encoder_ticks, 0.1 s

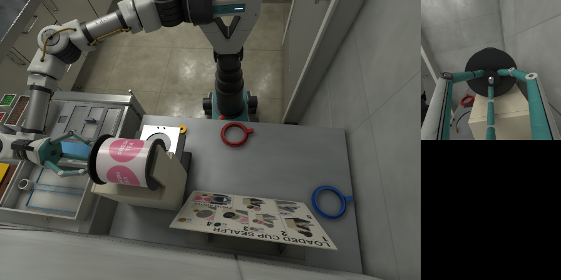R joints 101 71 -112 65 8 91 -157, 602 -355 344, 12 99 -1, 75 -10 -65, 32, tips 0 -22 198, 21 12 198, -19 11 198. Torso joints 248. Base. Camera 801 -5 887, -41 -9 -91, -2 100 -9
3192,2860,768,2789,2143,3079,260,32,0,-22,198,21,12,198,-19,11,198,248,0,0,2048

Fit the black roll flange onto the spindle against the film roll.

3191,2863,774,2812,2140,3057,262,18,1,0,191,-12,-9,183,12,-6,184,248,0,0,2048
